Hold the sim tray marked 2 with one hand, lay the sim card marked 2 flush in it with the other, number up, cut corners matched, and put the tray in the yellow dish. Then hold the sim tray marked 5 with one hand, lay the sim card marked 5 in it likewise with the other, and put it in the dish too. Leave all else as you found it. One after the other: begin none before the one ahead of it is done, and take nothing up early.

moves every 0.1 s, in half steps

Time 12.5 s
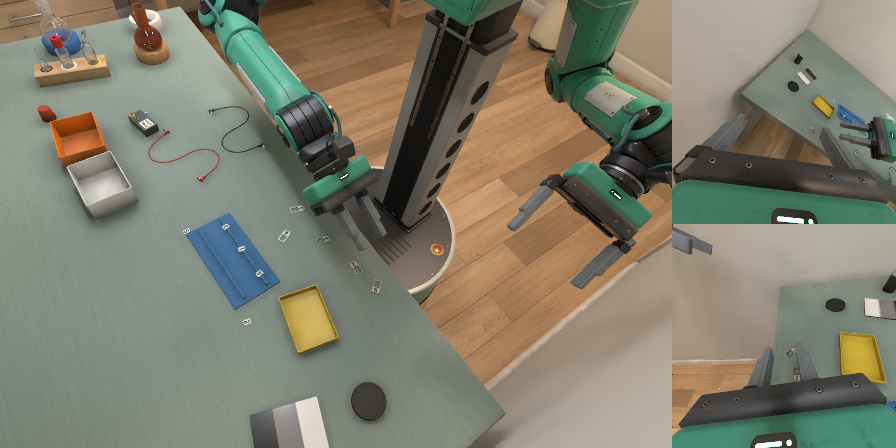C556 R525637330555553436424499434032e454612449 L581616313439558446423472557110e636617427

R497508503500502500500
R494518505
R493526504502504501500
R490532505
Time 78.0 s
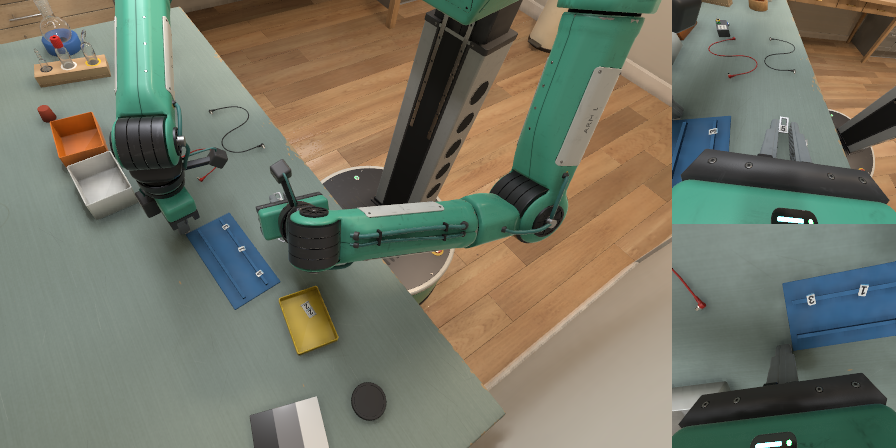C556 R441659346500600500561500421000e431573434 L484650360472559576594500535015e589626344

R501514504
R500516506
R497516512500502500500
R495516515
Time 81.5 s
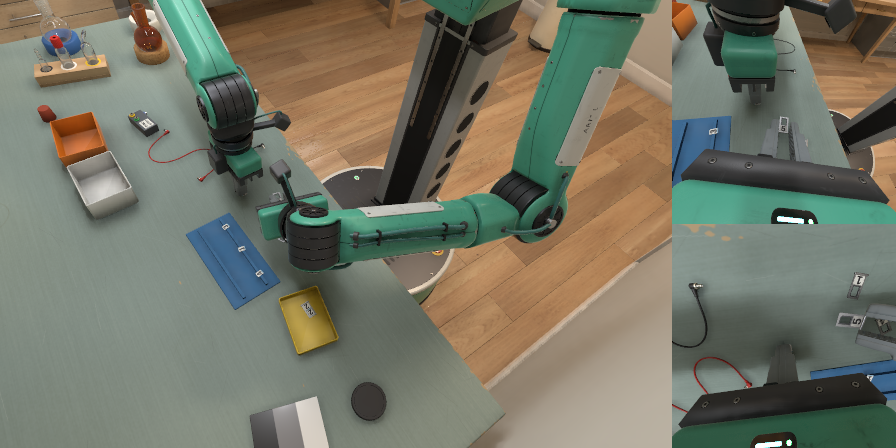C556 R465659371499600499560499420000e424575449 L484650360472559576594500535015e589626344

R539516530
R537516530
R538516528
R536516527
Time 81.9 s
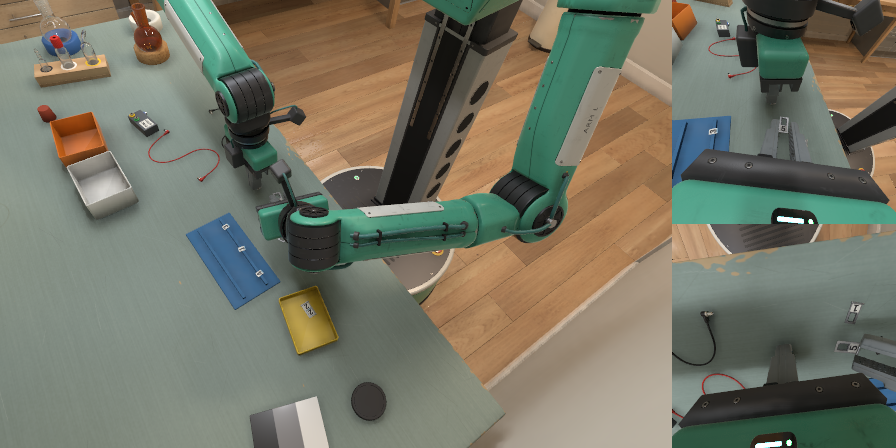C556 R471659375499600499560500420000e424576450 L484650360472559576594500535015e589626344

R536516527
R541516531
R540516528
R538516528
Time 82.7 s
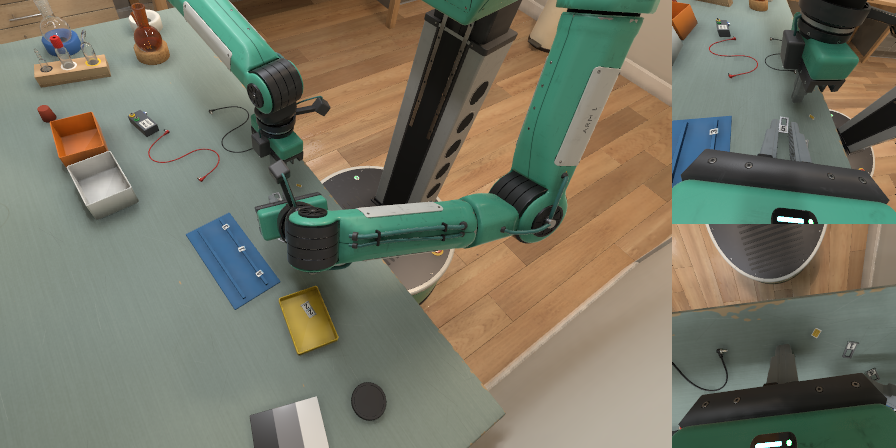C556 R482659383499600499560500420000e425579451 L484650360472559576594500535015e589626344

R532516524501502498500
R502498501500500500510
R499498498500500500505
hold
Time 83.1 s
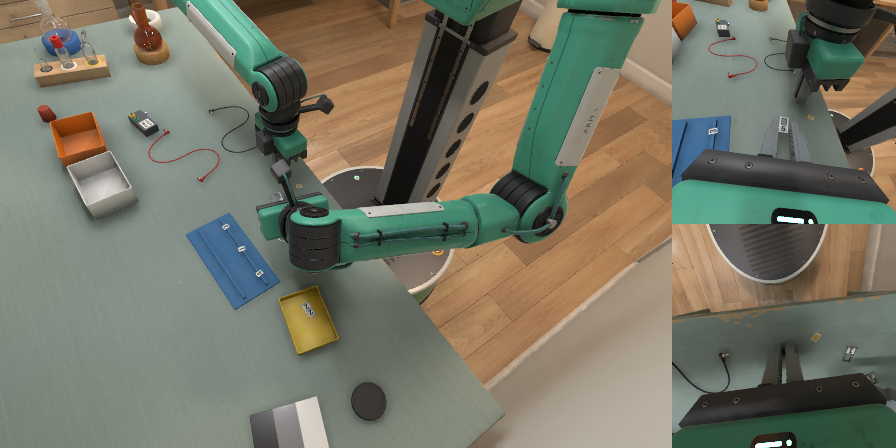C556 R483659383499600500560500420000e425580451 L484650360472559576594500535015e589626344

hold
hold
hold
R501494502 L493498496
R501488502 L486496490500498500500
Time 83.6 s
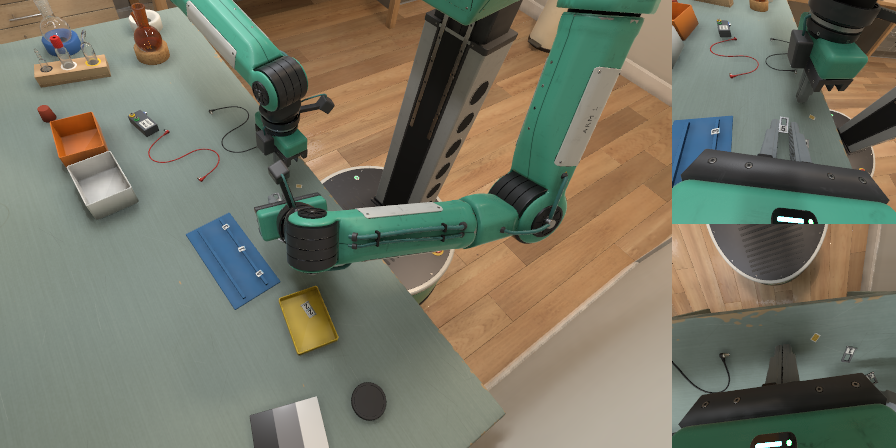C556 R483658384499600500560500420000e425579451 L483650359472559576594500535015e588626344

R500476500500502500500 L480496482500496500500
R502470499500506500526 L477500479500496500500
R508470494500518500500 L480500484498496499500
R515476490500536500500 L490502493
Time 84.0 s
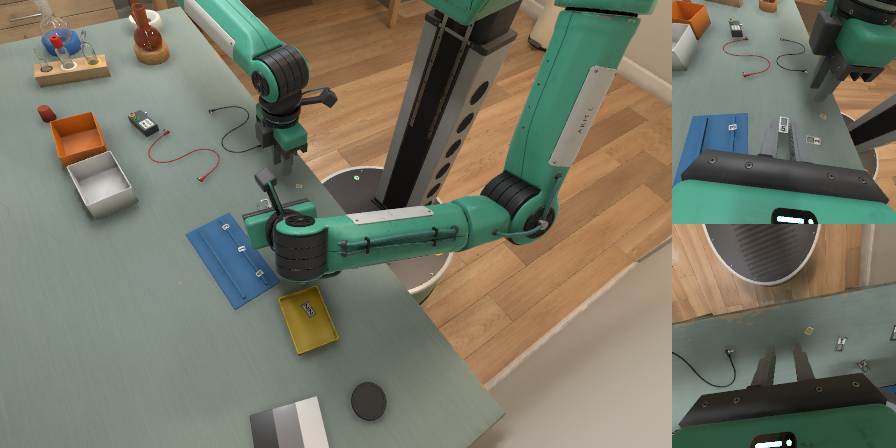C556 R484653382500600500552500414026e424578451 L479650355470559575593500537015e584625343

R523484486500556500500 L497502497
R529492479500570500500 L500500500
R527504479500568500500
R524510482500556500500
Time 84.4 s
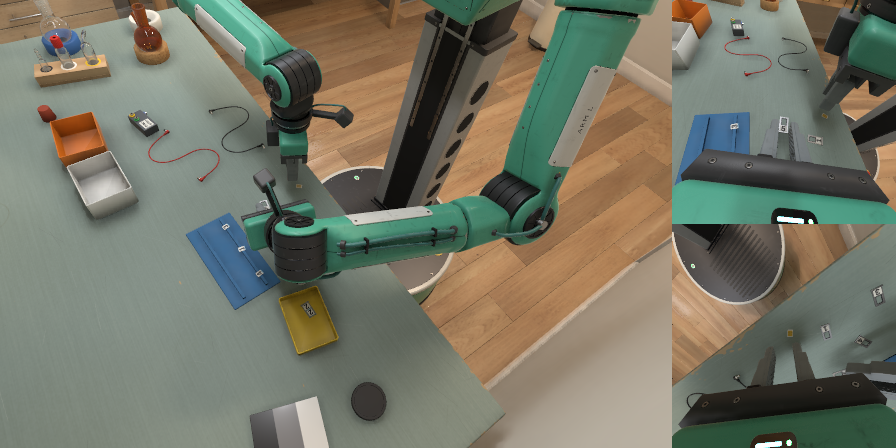C556 R490652378500600500507500400026e429583448 L478650355470559575593500538015e584625343

R519516487498536499500
R515518492498518499500
R509516497
R505510497
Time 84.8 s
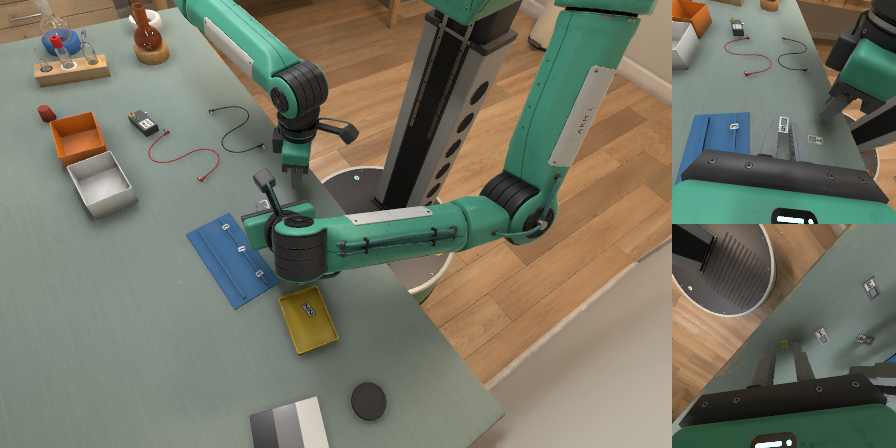C556 R492656376500600500494500400026e432588446 L478650355470559575593500538015e584625343

hold
hold
R501500502
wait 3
R501500502500500500474
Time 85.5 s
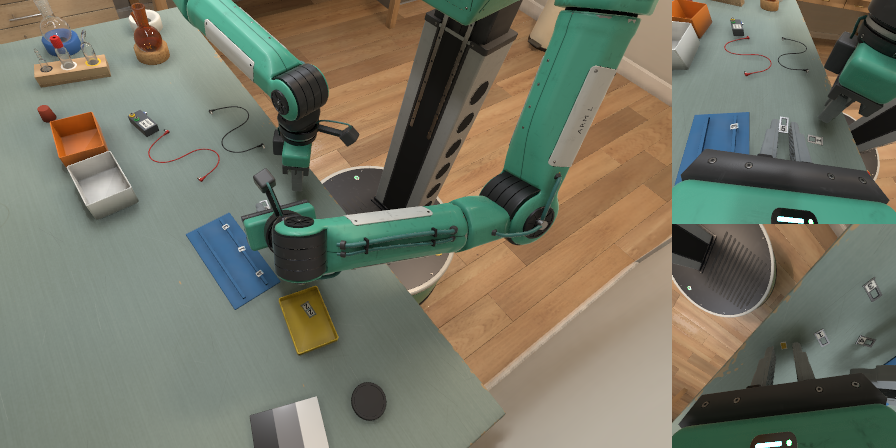C556 R492656376500600500495500400026e432588446 L478650355470559575593500538015e584625343

R501504502
R501506502
R501508502500502500500
R501506502
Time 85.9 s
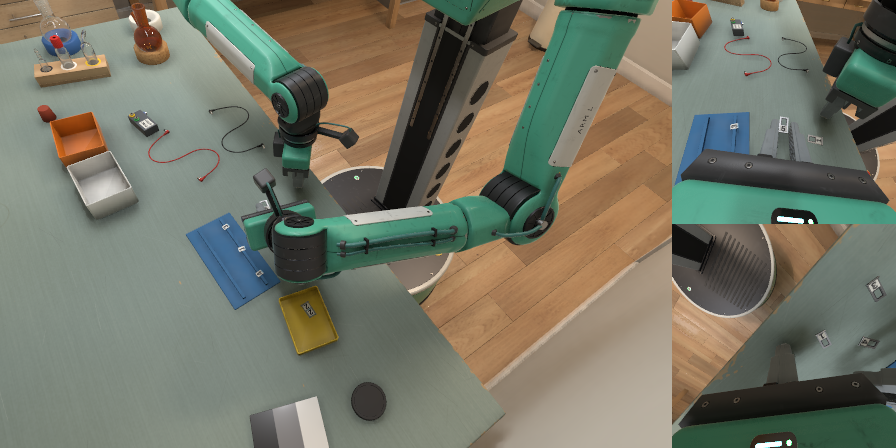C556 R492658376500600500494500400000e433589446 L478650355470559575593500538015e584625343

R502504501
R502504501
R499504502
R499504502
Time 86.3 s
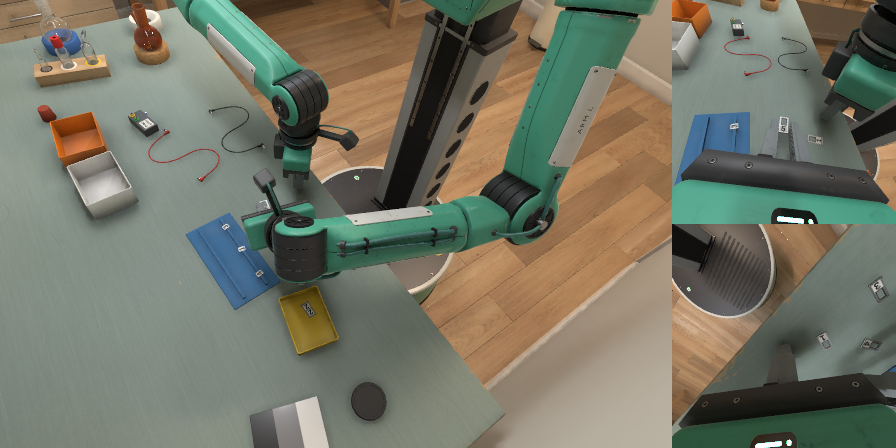C556 R492659376500600500494500400000e433590446 L478650355470559575593500538015e584625343

R499504502
R501504502
R501498502
hold
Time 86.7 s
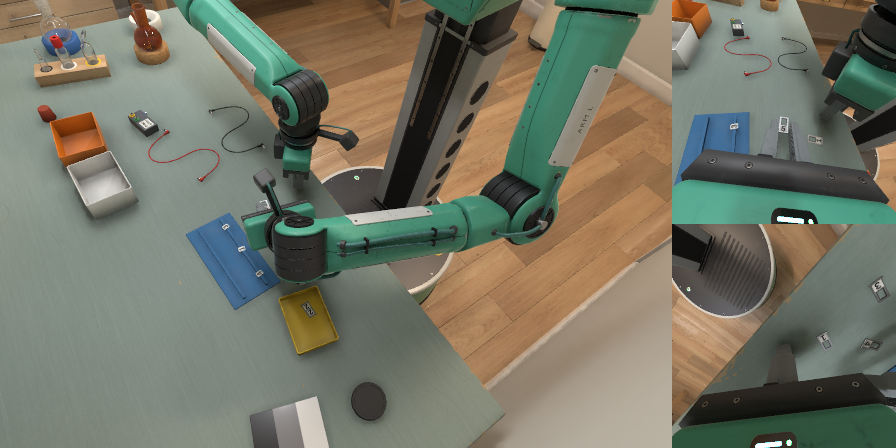C556 R493659376500600500494500400000e433590446 L478650355470559575593500538015e584625343

hold
hold
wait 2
R499502502
R499504502
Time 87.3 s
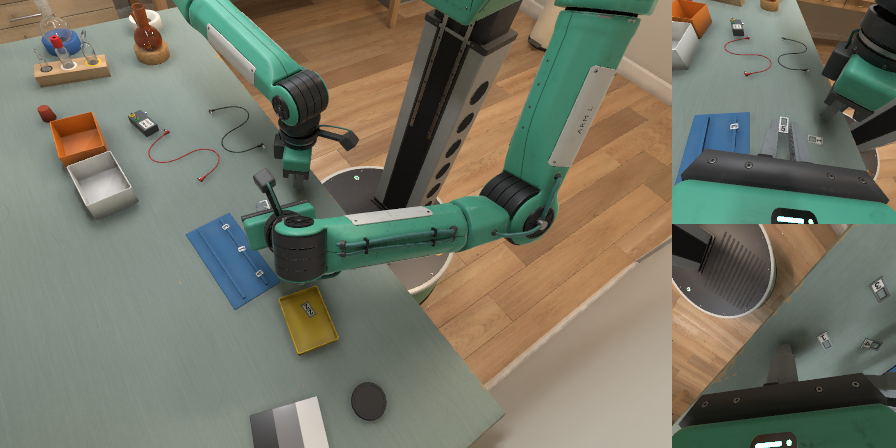C556 R492659376500600500494500400000e433590446 L478650355470559575593500538015e584625343

R499510502
R499514502499498502500
R499516502500492500500
R499516502502480501500
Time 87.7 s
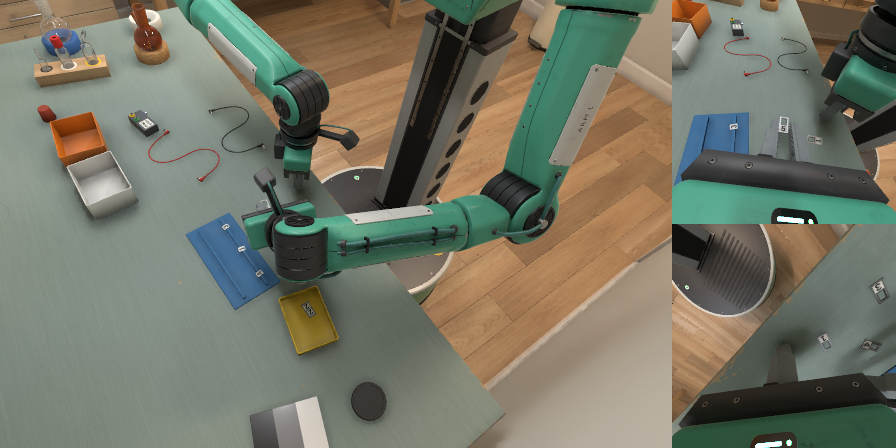C556 R492659376500600499496499400000e433589446 L479650355470559575593500538015e584625343

R500518500502460501500
R500518500500440500500
R499516502500432500500
R499516504500434500500
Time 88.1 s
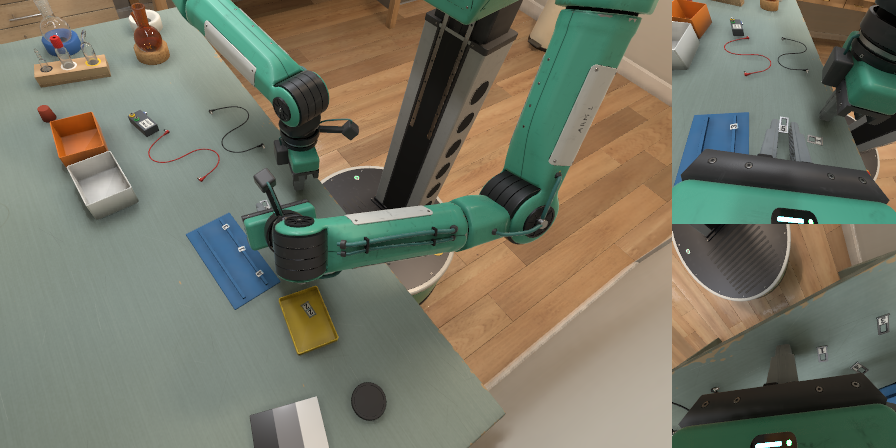C556 R493659375500600499533499406000e432585443 L478650355470559575593500538015e584625343

R503516505502452501500
R506516508502474501500
R514516515500488500500
R523516519
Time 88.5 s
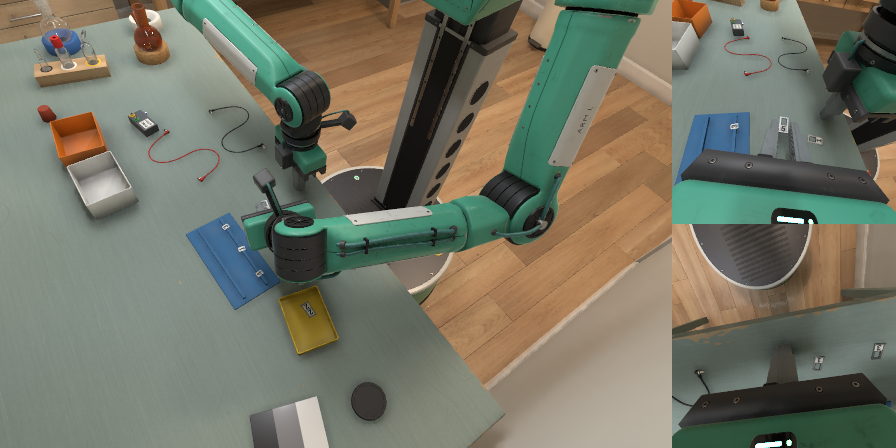C556 R493659376499600499554500416000e431582441 L478650355470559575593500538015e584625343

R529516523
R529516523
R521516519
R514516515
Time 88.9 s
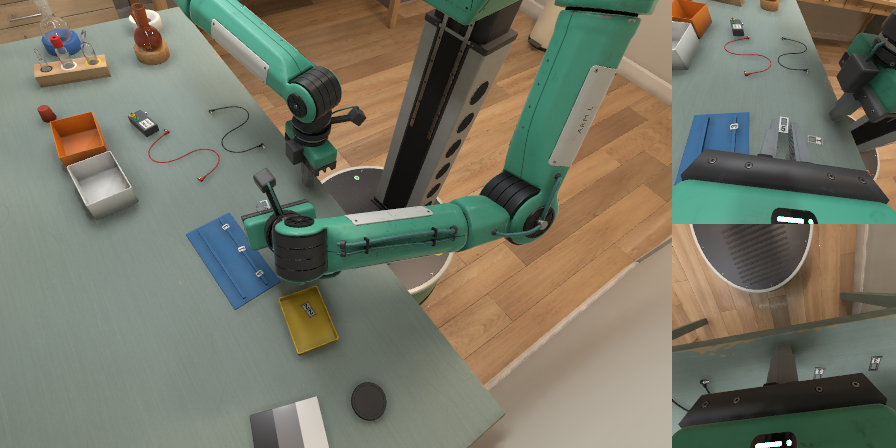C556 R497659378499600499555499416000e432583441 L478650355470559575593500538015e584625343

R509512511
R507508511
R506500508
R502494507502500501500
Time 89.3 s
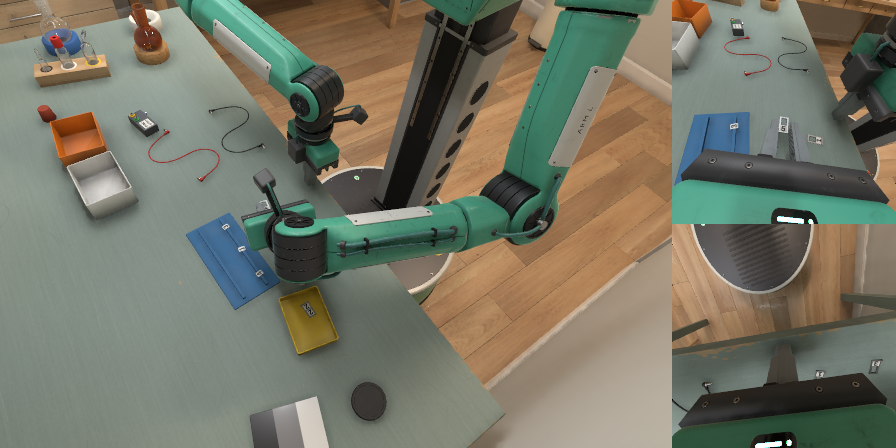C556 R499659379500600499555500416000e432583441 L478650355470559575593500538015e584625343

R498490501496500505500
R495488496493500510500
R491490495492500512500
R491492495492500514500
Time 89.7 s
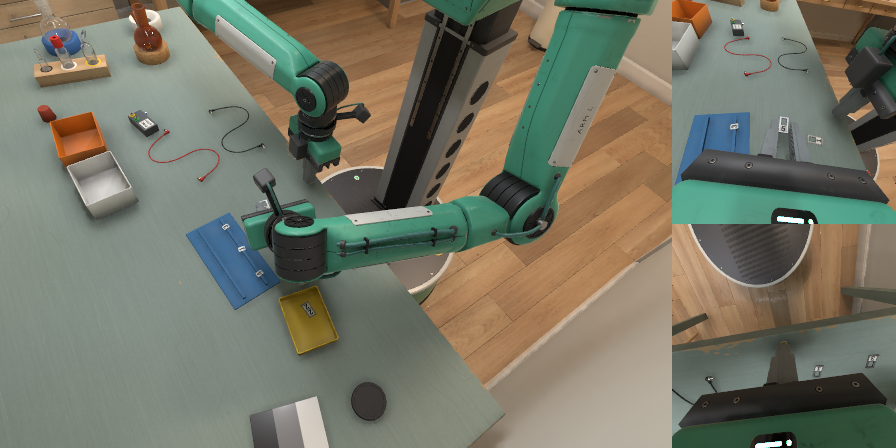C556 R497657379494600496555500416000e432582439 L478650355470559575593500538015e584625343

R493494496492500512500
R496496499493500508500
R498498499
hold
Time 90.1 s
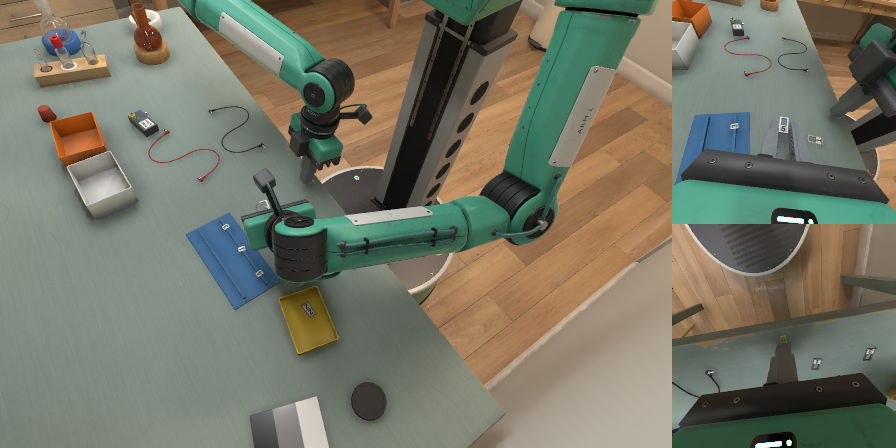C556 R496656378487599491555500416000e432581438 L478650355470559575593500538015e584625343

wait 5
R501500502
hold
hold
hold
R503504503500502500500
R505508504500504500500
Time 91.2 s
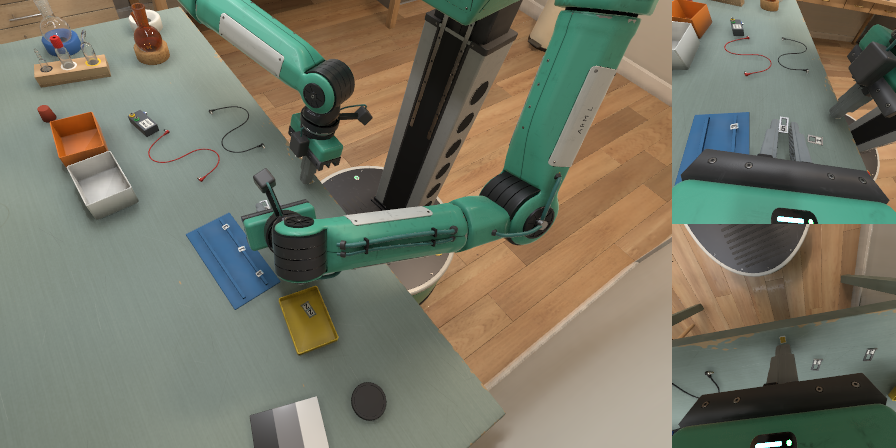C556 R496657378487599492554500416000e432582438 L478650355470559575593500538015e584625343

R503512503499504502500
R502512501499504502500
R502508501
R501508502
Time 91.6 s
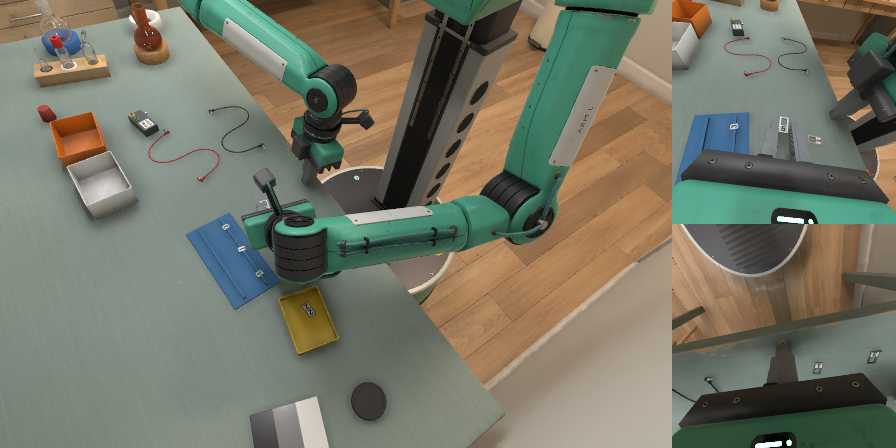C556 R497659378486599492552500415000e433583438 L478650355470559575593500538015e584625343

R505508506500498500500
R510506509
R514506510501496498500
R515508513501496498500
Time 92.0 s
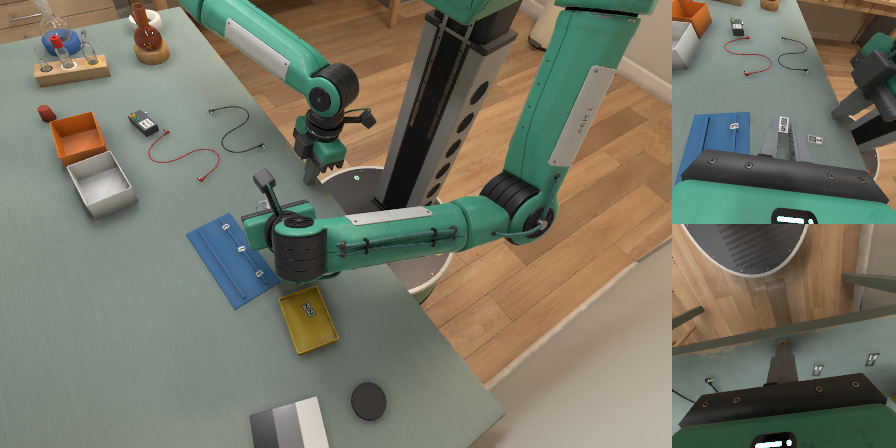C556 R498659379486599491553500415000e434583438 L478650355470559575593500538015e584625343

R513508512500496500500
R511506512
hold
hold
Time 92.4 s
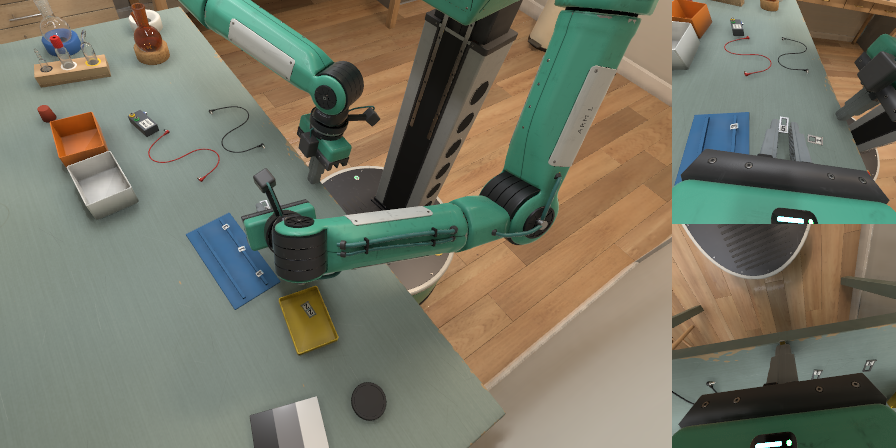C556 R500659380486599491555500416000e434584437 L478650355470559575593500538015e584625343

hold
hold
hold
hold
hold
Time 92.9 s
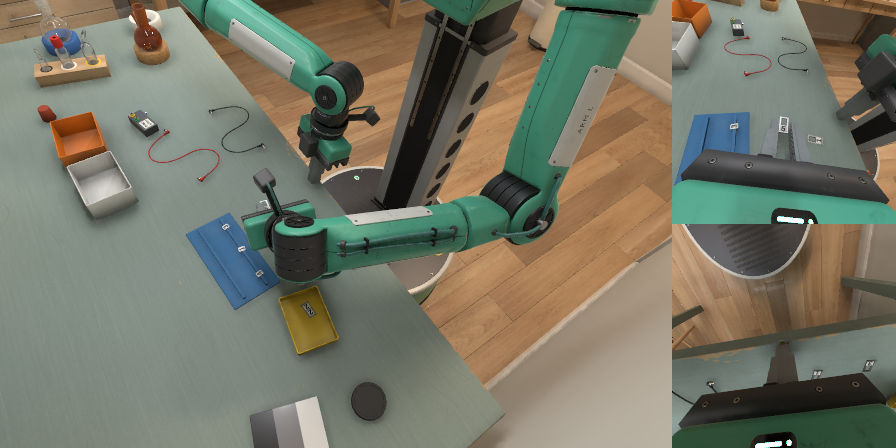C556 R500659380487599491555500416000e434584437 L478650355470559575593500538015e584625343

hold
hold
hold
hold
